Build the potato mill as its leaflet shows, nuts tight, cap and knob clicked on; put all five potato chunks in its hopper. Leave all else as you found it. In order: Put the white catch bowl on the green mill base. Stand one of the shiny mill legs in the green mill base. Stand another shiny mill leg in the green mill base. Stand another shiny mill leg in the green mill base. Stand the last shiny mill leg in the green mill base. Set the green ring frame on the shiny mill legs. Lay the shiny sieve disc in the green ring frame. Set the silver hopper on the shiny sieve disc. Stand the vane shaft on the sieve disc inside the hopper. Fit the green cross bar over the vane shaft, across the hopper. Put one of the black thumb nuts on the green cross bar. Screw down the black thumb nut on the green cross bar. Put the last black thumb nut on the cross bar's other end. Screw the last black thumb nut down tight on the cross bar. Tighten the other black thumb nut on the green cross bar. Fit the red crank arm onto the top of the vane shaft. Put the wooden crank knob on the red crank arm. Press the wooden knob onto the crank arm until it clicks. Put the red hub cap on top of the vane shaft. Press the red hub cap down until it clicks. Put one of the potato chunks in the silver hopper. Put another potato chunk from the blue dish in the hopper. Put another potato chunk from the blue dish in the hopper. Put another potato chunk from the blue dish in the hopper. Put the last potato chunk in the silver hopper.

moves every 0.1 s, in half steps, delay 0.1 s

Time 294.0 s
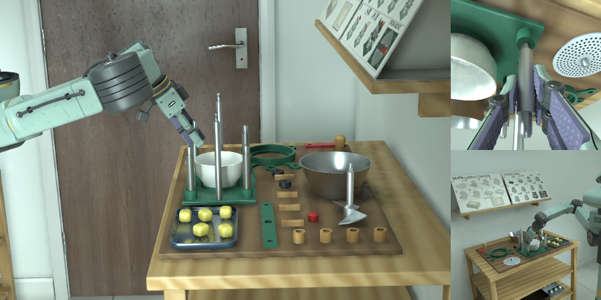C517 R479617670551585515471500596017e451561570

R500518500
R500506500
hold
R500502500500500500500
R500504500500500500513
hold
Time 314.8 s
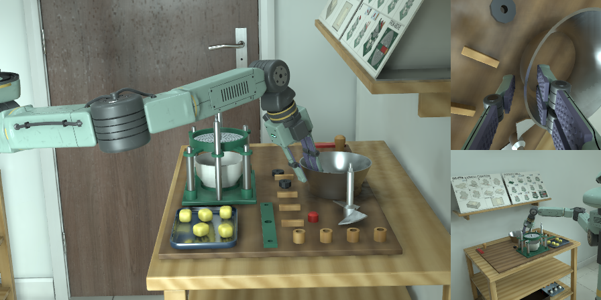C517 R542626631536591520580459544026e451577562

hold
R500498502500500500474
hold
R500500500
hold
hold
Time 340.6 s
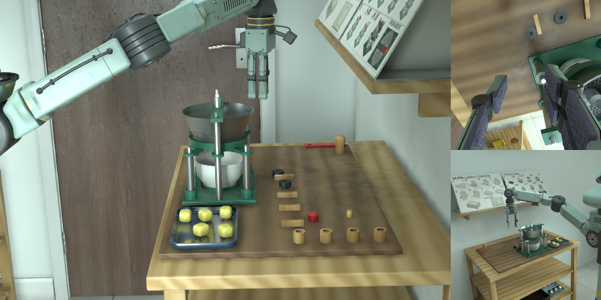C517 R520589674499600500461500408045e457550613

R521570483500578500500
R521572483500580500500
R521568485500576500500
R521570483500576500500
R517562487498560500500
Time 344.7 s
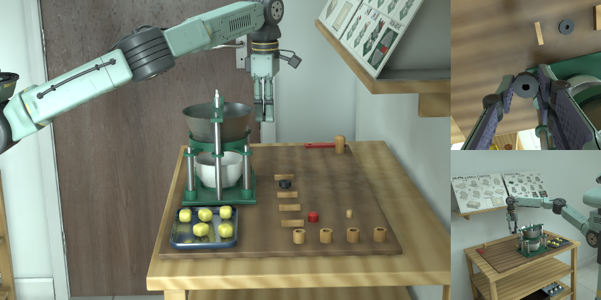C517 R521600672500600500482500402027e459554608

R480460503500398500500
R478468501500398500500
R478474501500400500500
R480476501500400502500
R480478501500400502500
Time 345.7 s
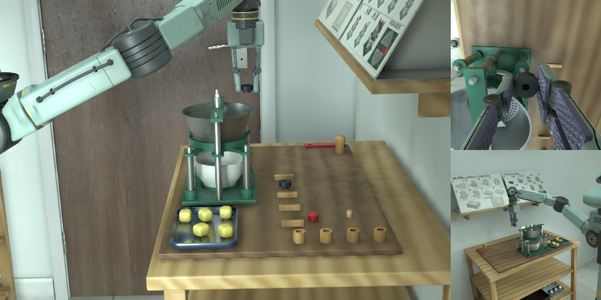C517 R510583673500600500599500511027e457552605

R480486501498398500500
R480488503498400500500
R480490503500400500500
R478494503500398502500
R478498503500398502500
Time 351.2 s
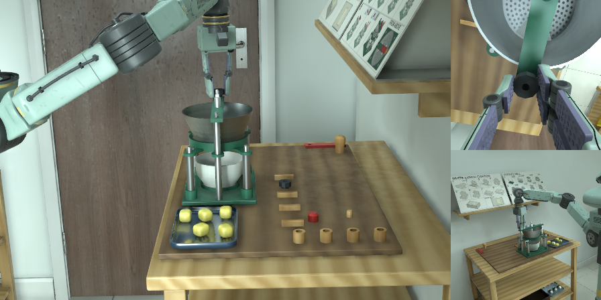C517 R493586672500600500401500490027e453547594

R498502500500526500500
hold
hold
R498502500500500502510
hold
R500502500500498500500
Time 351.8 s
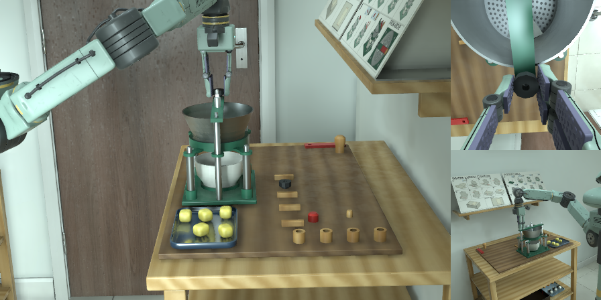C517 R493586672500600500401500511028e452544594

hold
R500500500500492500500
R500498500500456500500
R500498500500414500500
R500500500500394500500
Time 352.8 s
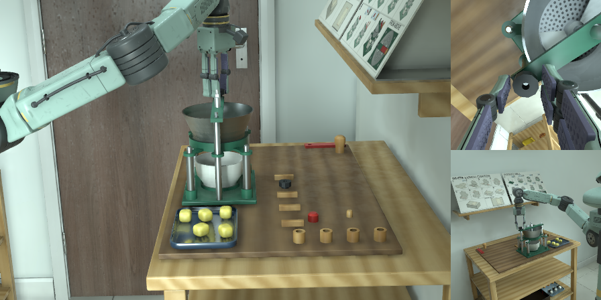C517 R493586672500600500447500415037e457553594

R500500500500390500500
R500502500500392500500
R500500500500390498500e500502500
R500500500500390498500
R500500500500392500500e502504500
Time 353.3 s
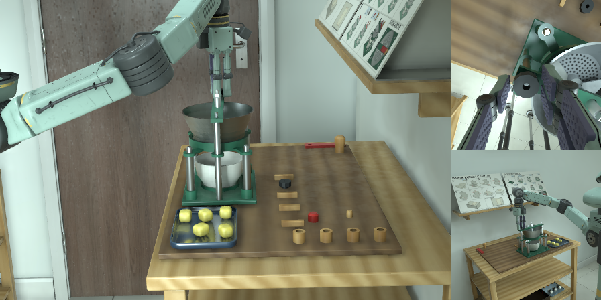C517 R493586672500600500545500411037e459557595

R500500500500390500500e498494500
R500500500500390500500
R500500500500390500500e502506500
R500500500500388500500e498496498
R500500500500390500500
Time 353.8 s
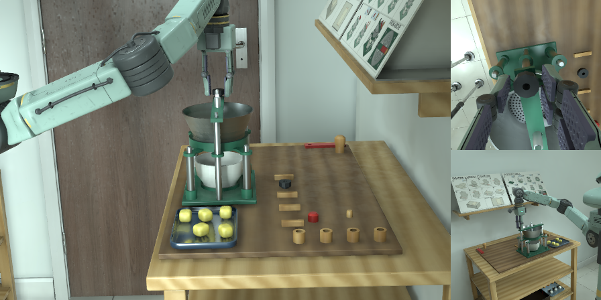C517 R493586672500600501599500490037e459558595

R500500500500390500500e502504502
R500502500500390500500e498494500
R500500500500390500500
R500498498500390500500e502504502
R500500500500392500500e498494500
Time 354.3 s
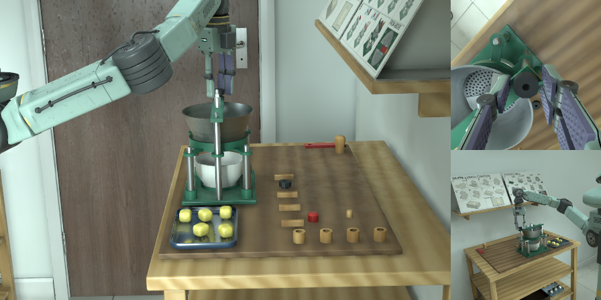C517 R493586672500600500561500579037e459557595

R500500500500390500500
R500500500500388498500e502504502
R500502500500390500500e498496500
R500500500500390500500
R500498500500398500500
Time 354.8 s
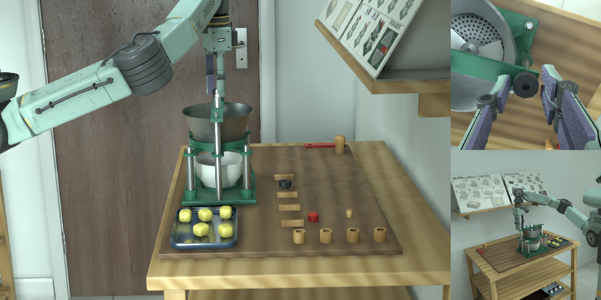C517 R493586672499600500466500594037e459557595

R500502500500434500500
R500502500500476500500
hold
R500498500500500500463
hold
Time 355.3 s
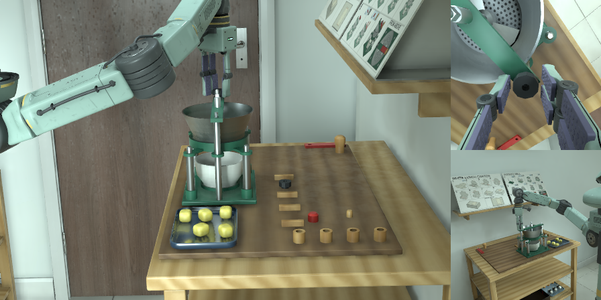C517 R493586672500600500425500566037e460559596

hold
hold
hold
hold
R500500500500508500500
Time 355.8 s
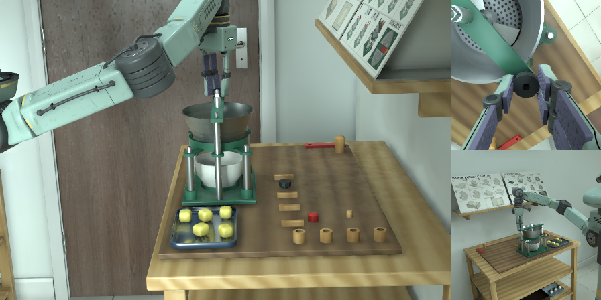C517 R493586672500600500425500567027e460559596

R500500500500544500500
R500500500500584500500
R500500500500606500500
R500500500500610500500
R500500500500612500500e486470495
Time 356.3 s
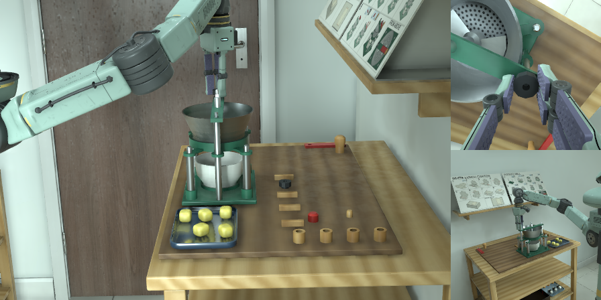C517 R493586672499600500467500594027e458556595

R500500500500612500500
R500500500500610500500
R500500500500610500500
R500500500500612500500
R500500500500608500500e498494502
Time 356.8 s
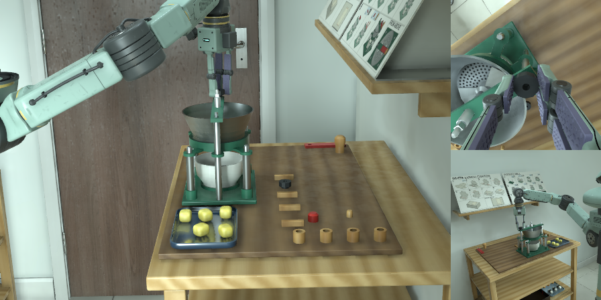C517 R493586672500600501564500577027e455549594

R500500500500610500500
R500500500500612502500e502504502
R500500500500610502500
R500500500500608502500e502502500
R500500500500610500500e504504500
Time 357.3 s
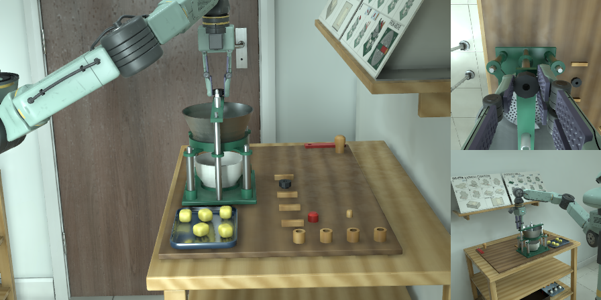C517 R493586672500600501599500488027e454548594

R500500500500610502500e500500502
R500500500500612502500e502502504
R500500500500612500500e502502500
R500500500500608500500e504506500
R498500500500608500500
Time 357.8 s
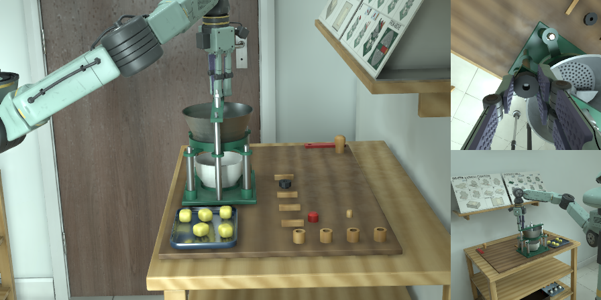C517 R494586672501600500542500409027e454548594

R498500500500612500500e502504500
R498500500500610500500
R498500500500610500500e502504500
R498500500500610500500e502504500
R498500500502608500500
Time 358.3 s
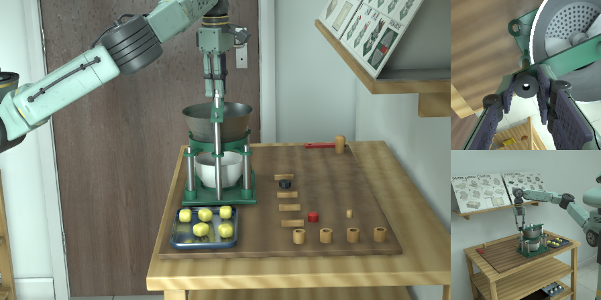C517 R494586672501600499446500416027e454548594

R498500500502612500500e500500500
R498500500500610500500
R498500500500604500500
R498500500500564500500e494490500
R498500500500526500500
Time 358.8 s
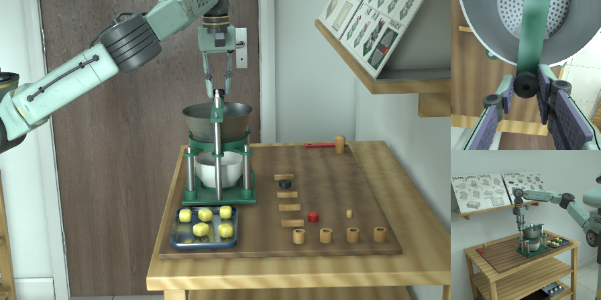C517 R494586672500600499400500498027e453546594

hold
hold
R498500500500500500510
hold
hold
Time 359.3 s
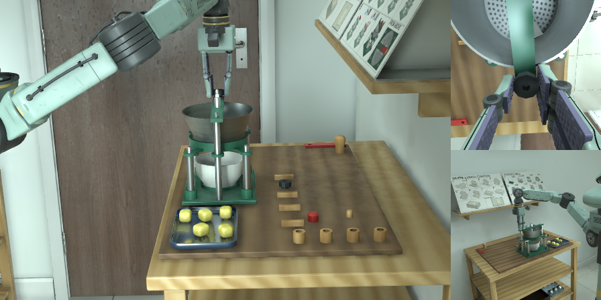C517 R494586672500600499401500510027e453546594

hold
R502500500500492500500
R502500500500454500500
R500500502500414500500
R500502500500392500500
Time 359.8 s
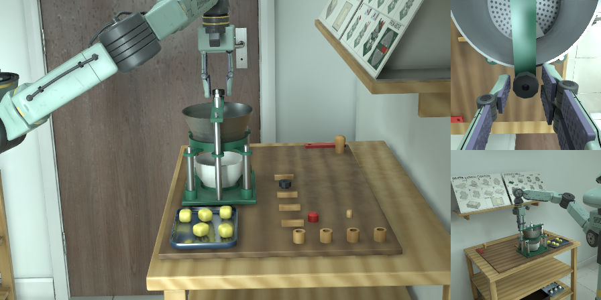C517 R493586672500600499400500497037e453547594

R500500500500390500500
R500500500500390500500
R500500500500390500500
R500502500500390500500
R500502500500390500500
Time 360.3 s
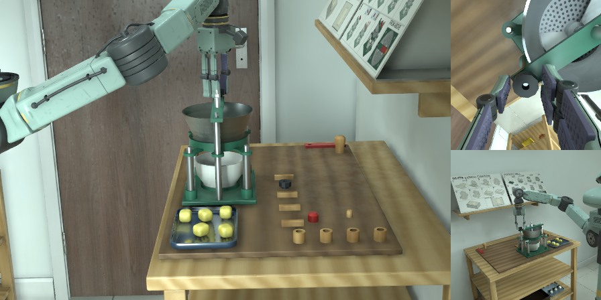C517 R493586672501600500448500415037e457553594

R500500500500390500500e514528507
R500500500500392500500e506512502
R500500500500392500500e500498500
R500498500500390500500
R500500500500390500500e500500500
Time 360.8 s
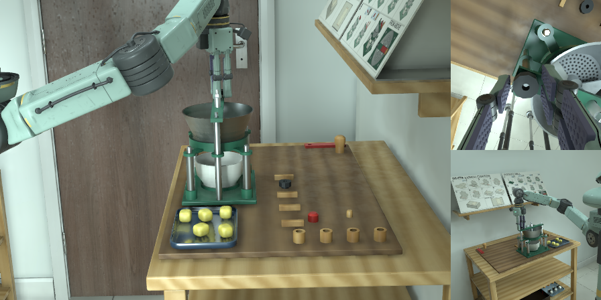C517 R493586672500600500545500411037e459557595

R500502500500390500500e498494500
R500500500500388500500
R500500500500390500500e500502500
R500500500500390500500e498496498
R500498500500390500500
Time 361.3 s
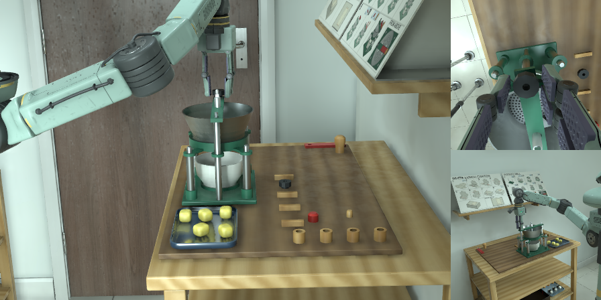C517 R493586672500600500600500491037e459558595

R500500500500390500500e500500500
R500502500500390500500e496496498
R500500498500390500500
R500500500500388500500e500500500
R500500500500390500500e498494498
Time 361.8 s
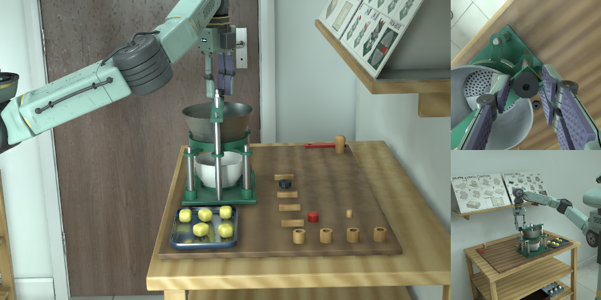C517 R493586672500600500561500579037e459558595

R500500500500390500500
R500500500500390500500e500502500
R500502500500388500500e496494498
R500498500500392500500
R500500500500396500500
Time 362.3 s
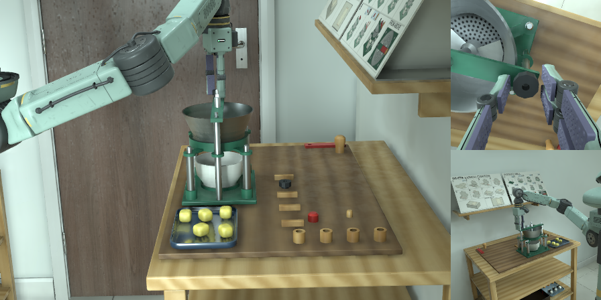C517 R493586672500600500466500594037e459557595

R500500500500434500500
R500500500500476500500
hold
R500500500500500500463
hold
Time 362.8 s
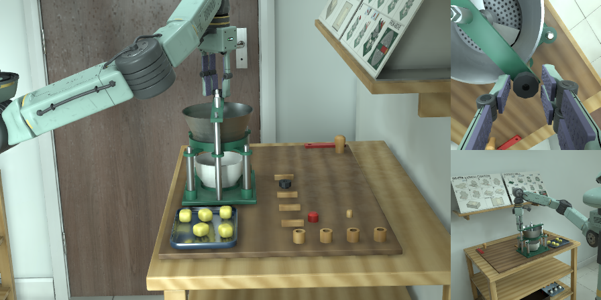C517 R493586672500600500425500566037e460559596

hold
hold
hold
hold
R500500502500508500500
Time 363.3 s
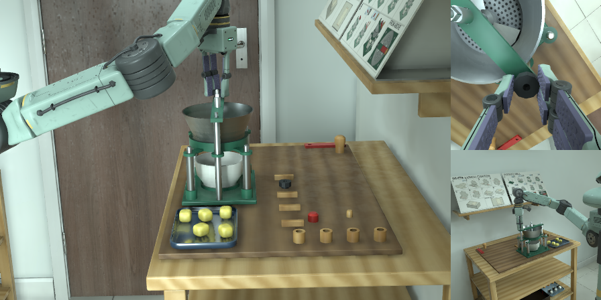C517 R494586672500600500425500566027e460559596

R498500502500544500500
R498500502500586500500
R500500502500606500500
R500500502500610500500
R500500502500612500500
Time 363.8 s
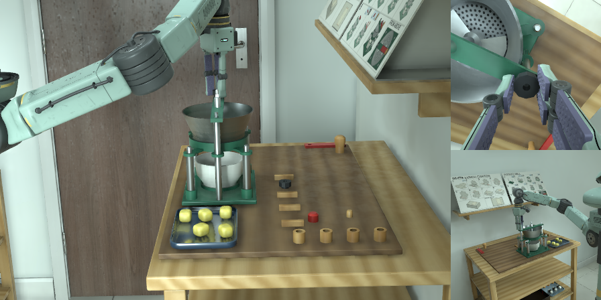C517 R493586672500600500467500594027e458557595

R500500502500612500500
R500500502500610500500
R500500502500610500500
R500500500500608500500
R500500500500610500500e492486497
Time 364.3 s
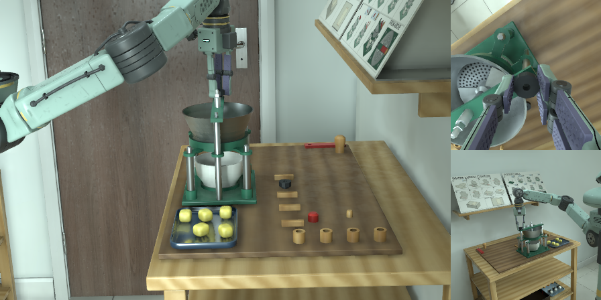C517 R493586672500600500563500578027e455551594

R500500500500608500500
R500500500500612500500e500500500
R500500500500610500500e502504500
R500500500500612500500e500500500
R500500500500612500500e502502500
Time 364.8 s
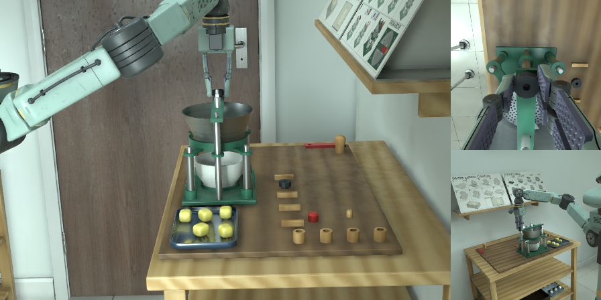C517 R493586672500600501599500489027e454549594

R500500498500610500500
R500500498500610500500e502502500
R500500498500610500500
R500500498500610500500e502502502
R500500498500610502500e502504500
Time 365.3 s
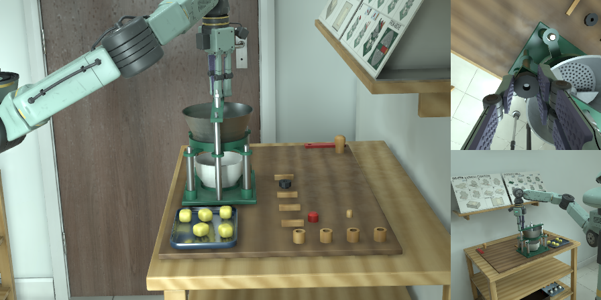C517 R493586672501600500543500410027e454548594

R498500498500610502500e500500500
R498500498500608500500e500502500
R498500498500610500500
R498500498500612500500e502504500
R498500500500608500500
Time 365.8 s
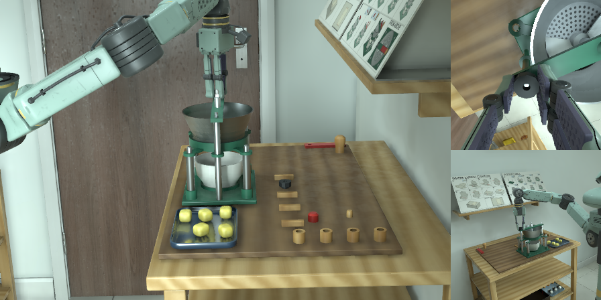C517 R494586672501600500446500416027e454547594

R498500500500610500500e494488500
R498502500500610500500
R498502500500600500500e500500498
R498500500500564500500
hold
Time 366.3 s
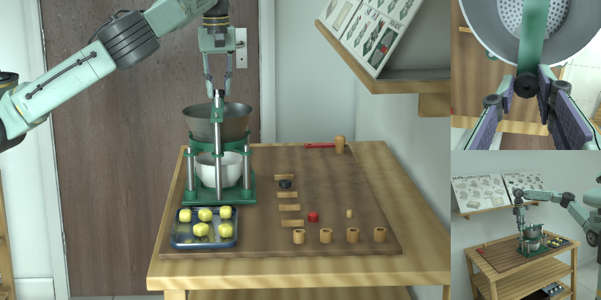C517 R494586672500600499400500499027e453546594

hold
hold
R498500500500500500510
hold
hold
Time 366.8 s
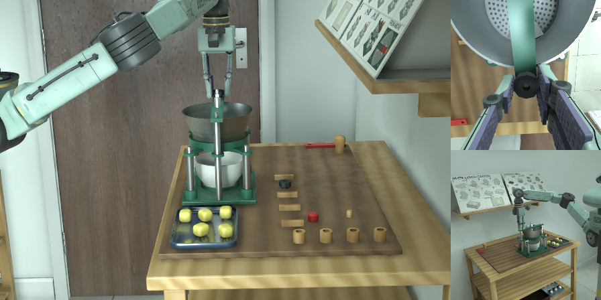C517 R494586672500600499400500510028e453546594

hold
R500502502502476500500
R500500502500432500500
R500500500500402500500
R500500500500390500500
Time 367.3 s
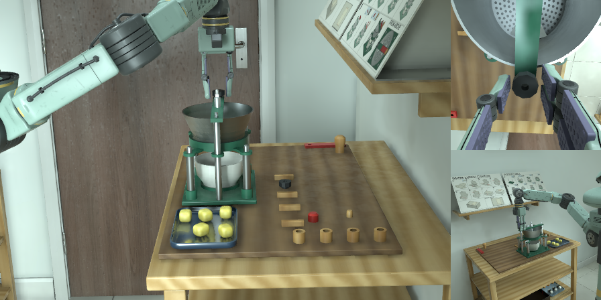C517 R493586672500600500401500488037e454548594

R500502498500390500500e518534503
R500500500500388500500
R502500500500390500500
R500500500500388500500
R500500500500388500500
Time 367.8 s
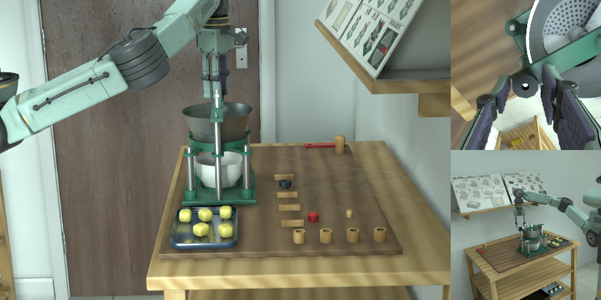C517 R493586672500600500457500410037e458555594

R500500500500388500500e502504502
R500500500500392500500
R500500500500390498500
R500500502500390498500e498496498
R500500500500390500500e496488498
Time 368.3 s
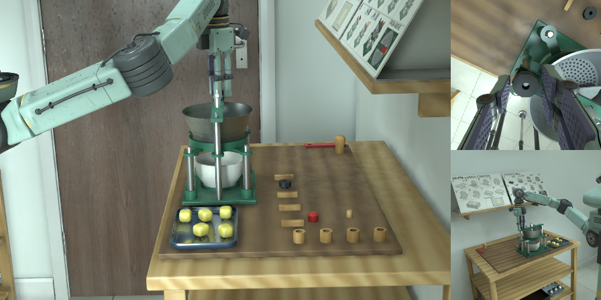C517 R493586672500600501554500416037e459559595

R500498498500392500500
R500502500500390500500e500500500
R500502500500390500500
R500498500500390500500
R500500500500392500500e498496500
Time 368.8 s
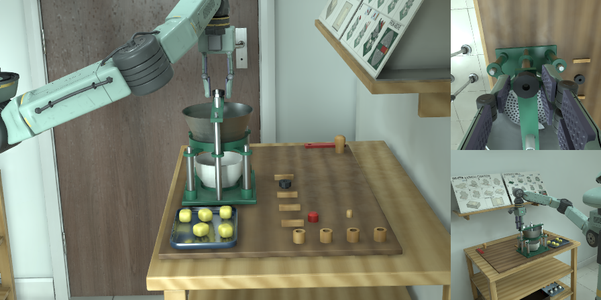C517 R493586672500600501600500501037e459558595

R500502500500392500500e494488498
R500498500500392500500
R500500500500390500500e500498502
R500502500500390500500
R500500498500388498500e502504500
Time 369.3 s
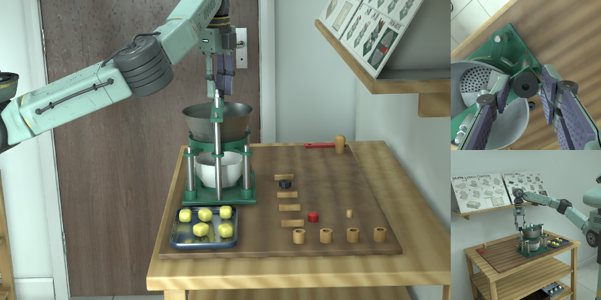C517 R493587672499600500553500584037e459558595

R500500500500388500500e498496500
R500500500500390500500e496492498
R500500500500390500500
R500500500500390500500
R500500500500412500500
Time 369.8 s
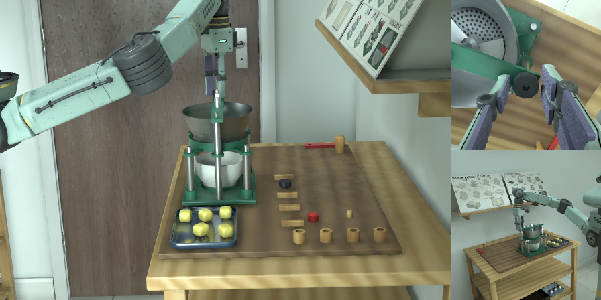C517 R493586672500600500457500590037e459558595

R500500500500456500500
R500500500
hold
R500500500500500500463
hold
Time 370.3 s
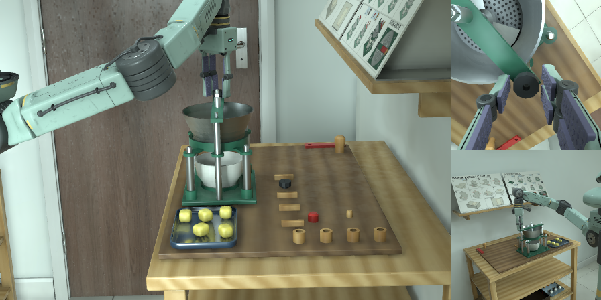C517 R493586672499600500425500566037e460560596

hold
hold
hold
hold
hold
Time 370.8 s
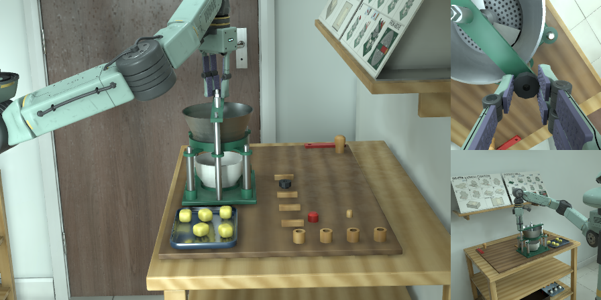C517 R493586672500600500425500566027e460560596

hold
R500500502500524500500
R500500502500568500500
R500500502500598500500
R500500502500610500500
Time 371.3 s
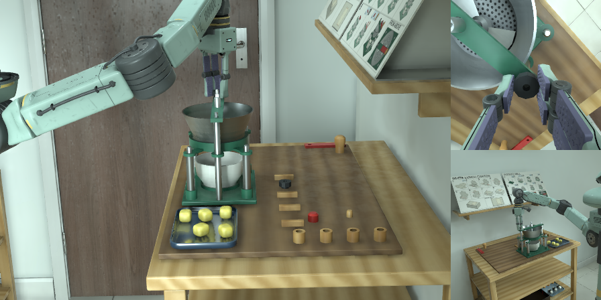C517 R493586672499600500441500581027e459559595

R500500502500608500500
R500500502500610500500
R500500502500610500500
R500500500500610500500
R500500500500610500500
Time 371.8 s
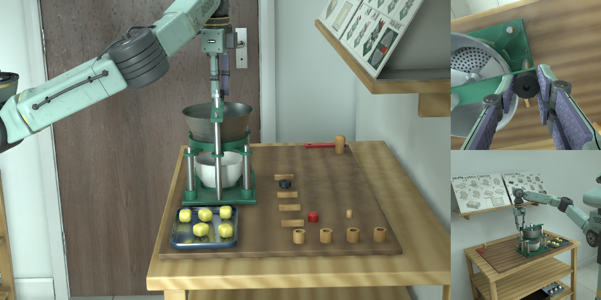C517 R493586672499600500536500593027e457553594

R502500500498610500500
R502500500498612500500e492484501
R502500500500610500500
R500500500500610500500e498496500
R500500500500612500500e502504500
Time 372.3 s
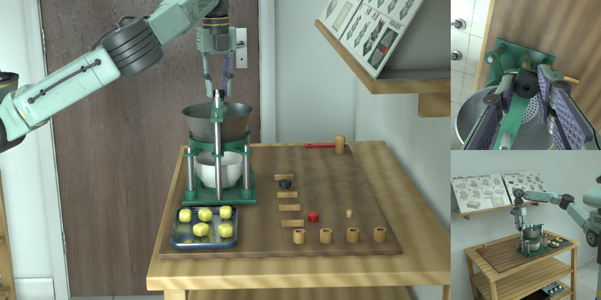C517 R493587672500600501598500519027e454548594

R500500500500610500500
R500500498500608500500e502502500
R500500498500612500500e502504500
R500500498500610500500e506508502
R500500498500610502500
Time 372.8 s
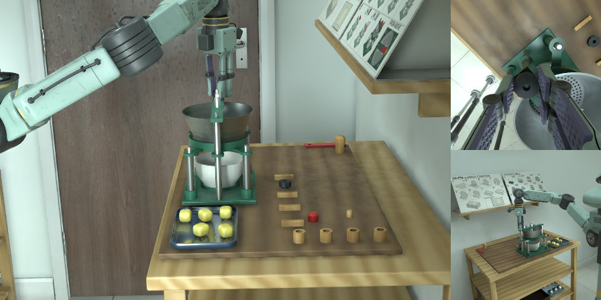C517 R493587672501600500568500426027e454548593

R498500498500608502500e502502500
R498500498500610500500e502504500
R498500498500608500500e500502500
R498500498500610500500e500502500
R498500498500610502500
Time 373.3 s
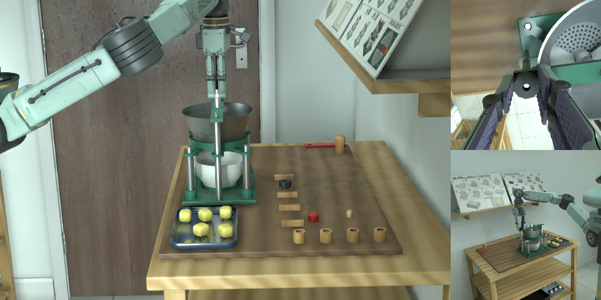C517 R494587672501600500474500403027e454548594

R498500500500610502500e502502500
R498500500500612500500
R498500500500610500500e494488500
R498502500500610500500
R498500500500586500500
